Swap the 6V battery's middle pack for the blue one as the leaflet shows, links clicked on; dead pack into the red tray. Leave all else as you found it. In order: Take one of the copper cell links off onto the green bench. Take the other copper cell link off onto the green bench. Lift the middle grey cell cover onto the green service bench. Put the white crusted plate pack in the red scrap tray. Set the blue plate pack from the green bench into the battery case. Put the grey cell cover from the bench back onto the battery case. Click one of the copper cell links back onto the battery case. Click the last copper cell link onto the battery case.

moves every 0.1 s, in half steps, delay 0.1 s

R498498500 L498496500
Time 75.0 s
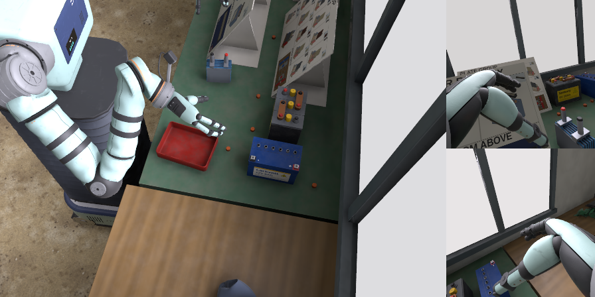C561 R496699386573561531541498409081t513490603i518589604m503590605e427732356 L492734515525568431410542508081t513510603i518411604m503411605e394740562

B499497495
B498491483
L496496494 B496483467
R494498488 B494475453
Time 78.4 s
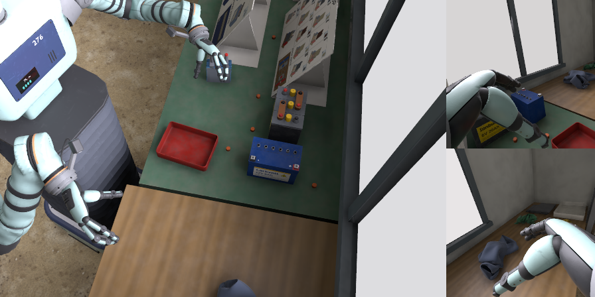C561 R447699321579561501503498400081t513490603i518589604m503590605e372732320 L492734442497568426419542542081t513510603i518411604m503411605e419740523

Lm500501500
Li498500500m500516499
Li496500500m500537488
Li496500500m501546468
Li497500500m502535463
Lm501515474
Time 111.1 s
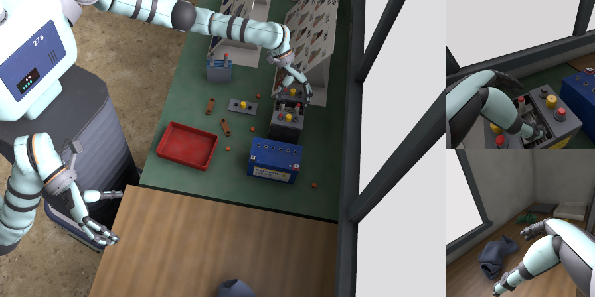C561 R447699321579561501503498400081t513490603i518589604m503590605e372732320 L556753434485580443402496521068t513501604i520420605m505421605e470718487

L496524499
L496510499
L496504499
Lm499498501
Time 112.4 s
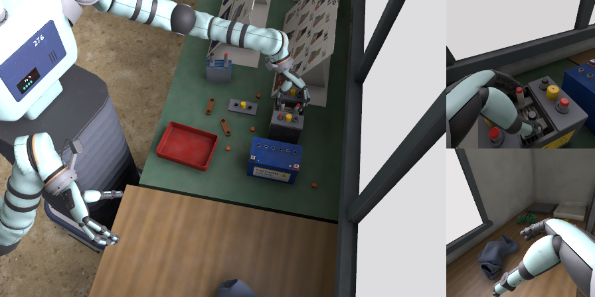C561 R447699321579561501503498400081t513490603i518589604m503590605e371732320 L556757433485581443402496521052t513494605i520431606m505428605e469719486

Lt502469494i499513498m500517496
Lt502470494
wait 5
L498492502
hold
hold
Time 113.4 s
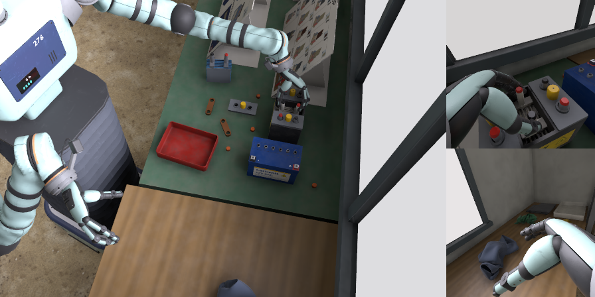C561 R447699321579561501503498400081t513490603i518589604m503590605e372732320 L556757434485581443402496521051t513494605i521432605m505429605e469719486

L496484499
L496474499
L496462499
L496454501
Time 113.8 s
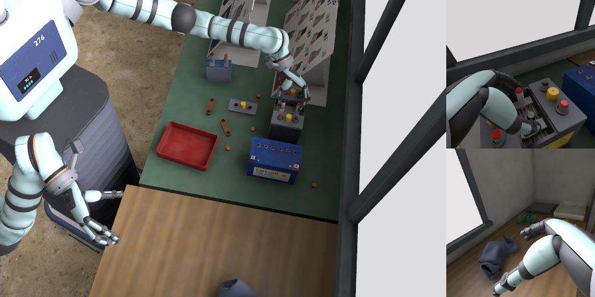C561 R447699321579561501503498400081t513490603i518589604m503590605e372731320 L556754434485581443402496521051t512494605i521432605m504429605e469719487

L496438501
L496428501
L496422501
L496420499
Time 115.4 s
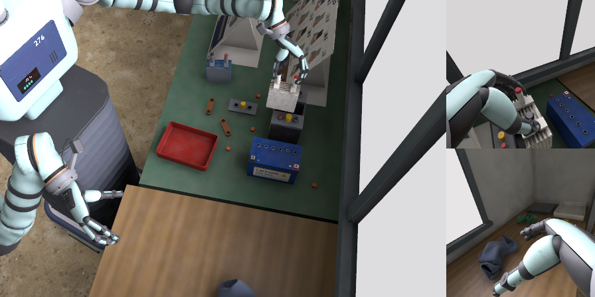C561 R447699321579561501503498400081t513490603i518589604m503590605e371731320 L543720430484581443403497522050t512493604i520432605m504429605e470711500

L420498478500506500500
L415502477500506502500e474528522
L411504476500506502500t505471494i497513498e475528520
L411504474498508502500e477522521
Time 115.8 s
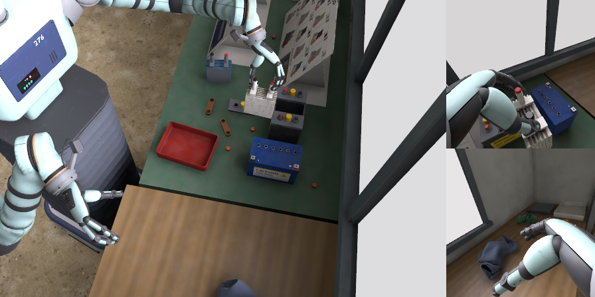C561 R447699321579561501503498400081t513490603i518589604m503590605e371732320 L525722425482581444403497526050t512493604i520432605m504429605e464717506

L411508474500508502500e477518519
L413510474500508500500e477518515
L413512476500508500500e478520513
L413516476500506502500e480522509
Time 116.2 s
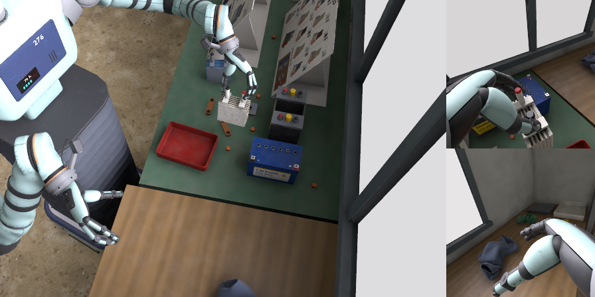C561 R447699321579561501503498400081t513490603i518589604m503590605e371732320 L506726420480581445405497531050t513493604i519431605m504429605e458722510

L413518474500506502500
L415518475500508502500
L420522478
L428524481498506500500
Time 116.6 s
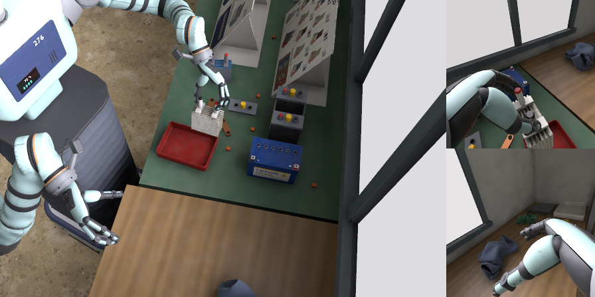C561 R447699321579561501503498400081t513490603i518589604m503590605e372732320 L488732414477581446406497534050t513493604i519431605m504429605e454727511

L438524484
L449526488500504502500
L463526490t502471494
L475522494500502500500
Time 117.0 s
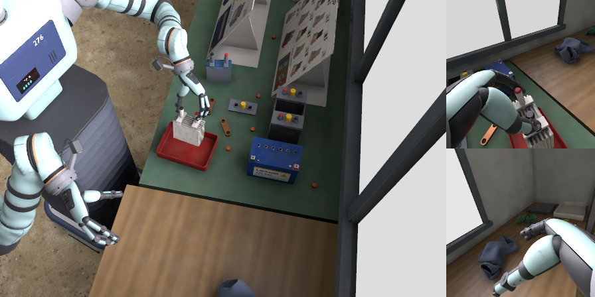C561 R447699321579561501503498400081t513490603i518589604m503590605e372732320 L477739411475580446407497537050t513493604i519431605m504429605e448733510

L486518498
L492512499
hold
L498496502
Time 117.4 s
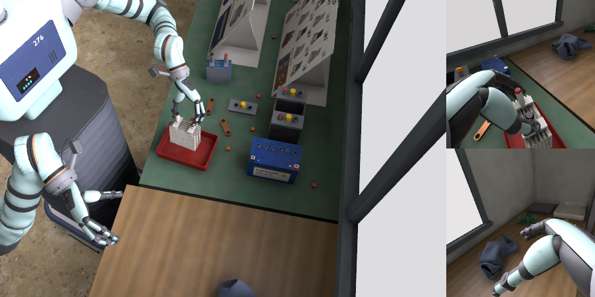C561 R447699321579561501503498400081t513490603i518589604m503590605e372732320 L475743411475580446407497537050t512493604i519431605m504429605e445736510

hold
hold
L499498504
L501504506
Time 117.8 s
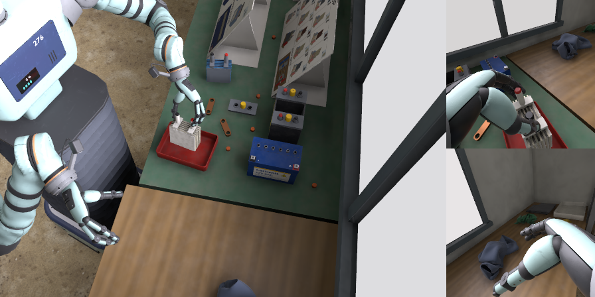C561 R447699321579561501503498400081t513490603i518589604m503590605e372732320 L475744411475580446407497537050t512493604i519431605m504429605e445736510

L505512507
L507520509
L507526509
L503526507
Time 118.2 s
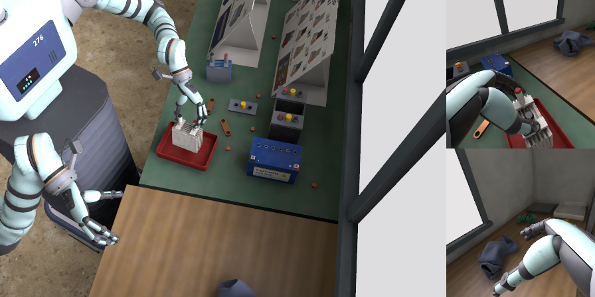C561 R447699321579561501503498400081t513490603i518589604m503590605e372732320 L477750412475580446407497538050t512493604i519431605m504429605e442737512

L499522504
L498514502e483514495
L498510500e487512494
L496508499e492506497
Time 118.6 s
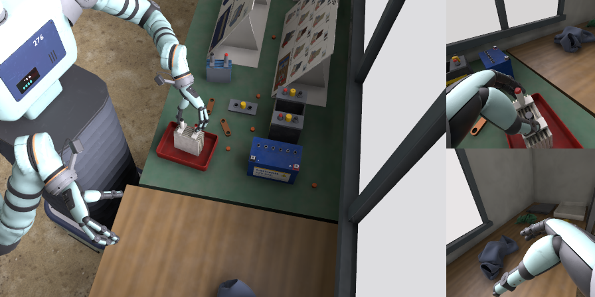C561 R447699321579561501503498400081t513490603i518589604m503590605e371732320 L477755413475580446407497538050t511493604i519431605m504429605e438740511

L495504495e497506495
L493500491e500506490
L494500489e502506488
L494500487e502506490
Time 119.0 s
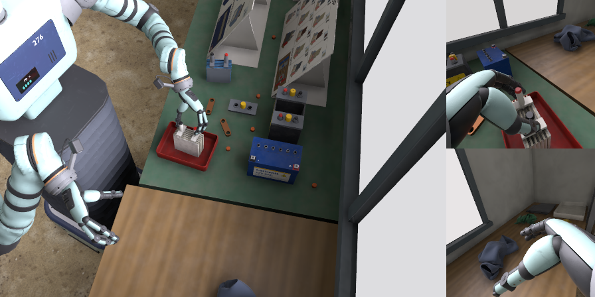C561 R447699321579561501503498400081t513490603i518589604m503590605e371732320 L476757411476581446407497537050t512493604i520432605m504429605e437741510

L495500493e501504494
Le500502498
L498498500
hold
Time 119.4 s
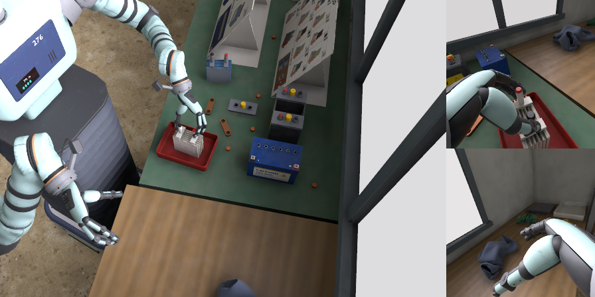C561 R447699321579561501503498400081t513490603i518589604m503590605e372732320 L476757410476581446407497537050t512493604i520432605m504429605e438742509

L498502500t502477497i498510499m501512498
Lt501492500i499503500m501504500
L496500499500500500500t500501500i500499500m500499500
Lt500501500i500499500m500499500
Lt500501500i500498500m500499500
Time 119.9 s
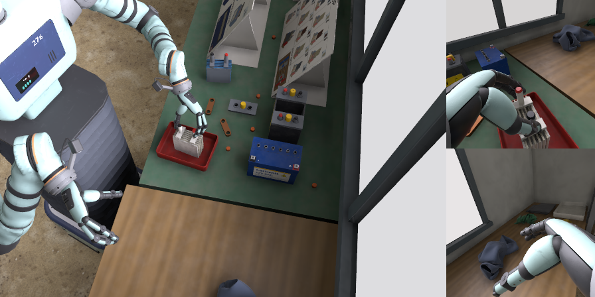C561 R447699321579561501503498400081t513490603i518589604m503590605e372732320 L476757410476581446407497537054t512495604i520430605m503427605e437742509

L498500500t500502500i499498500m500498500
Lt500506500i499494500m500495501
Lt500509500i500490500m501489501
Lt500506500m502493500
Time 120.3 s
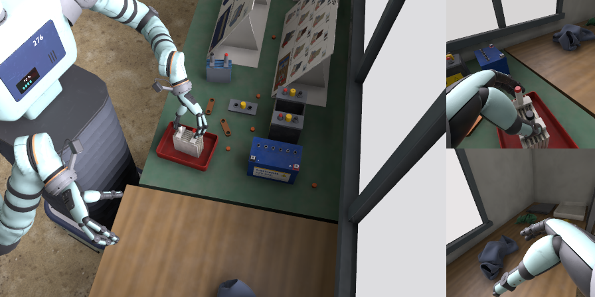C561 R447699321579561501503498400081t513490603i518589604m503590605e372732320 L476758410476581446407497537063t512499604i520426605m503423605e437742508

Lt500501500m502498500
L498494502i500499500m501502500
L498480502
L500466502t500498500i500501500m500502500
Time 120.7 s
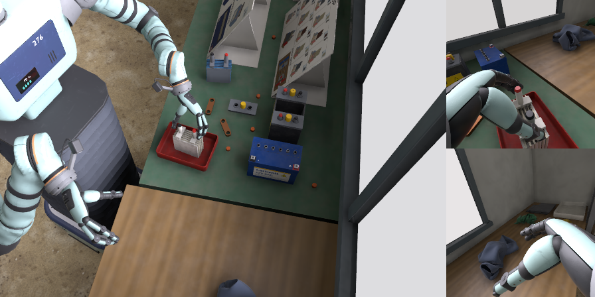C561 R447699321579561501503498400081t513490603i518589604m503590605e372732320 L476757410476581446407497537071t512502604i520419605m505419606e438742509

L499458504t501496501i500502501
L500456510t500499500i500501500
L508462529500498500500
L514472555500494500500
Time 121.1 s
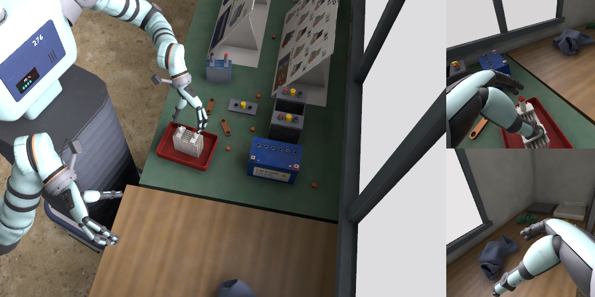C561 R447699321579561501503498400081t513490603i518589604m503590605e372732320 L477748412476581446407497537067t513500605i520421606m505420605e442737511

L522482582500490500500t500501500
L527490603502488500500
L531494616502484498500
L534498623502482498500e440456572
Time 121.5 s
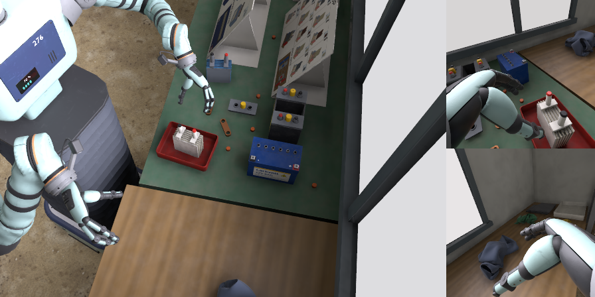C561 R447699321579561502503498400081t513490603i518589604m503590605e372732320 L483745431480581445404497529068t512501605i520421605m505420605e434728529

L535500625504482501500e438458563
L535500625504480501500e440460551
L534502623504480499500e443464542
L532502618504482499500e450470533
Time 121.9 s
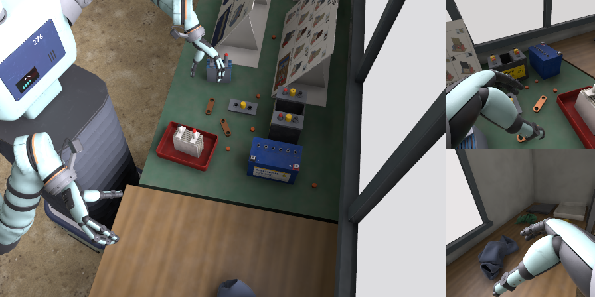C561 R447699321579561501503498400081t513490603i518589604m503590605e372732320 L491745459489582444401497515069t512501605i520421605m505420605e420719541

L529500604504486501500e464476523
L525498587502490500500
L519498564502494498500
L509498544502496498500
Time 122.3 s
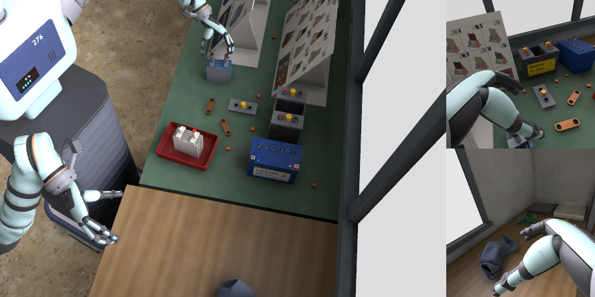C561 R447699321579561501503498400081t513490603i518589604m503590605e372732320 L498746480494583444400496506069t512501605i520421605m505420605e414714545

L503496521
hold
L498496500
hold
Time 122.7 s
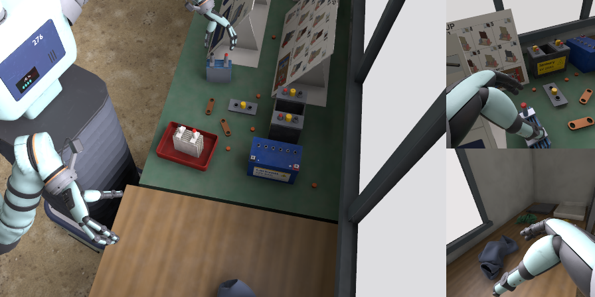C561 R447699321579561501503498400081t513490603i518589604m503590605e372732320 L499746484495583445400497505069t512501605i520421605m505420605e413714545

L498498500
L498510498
L496526497
L496538499502500502500
L496540499
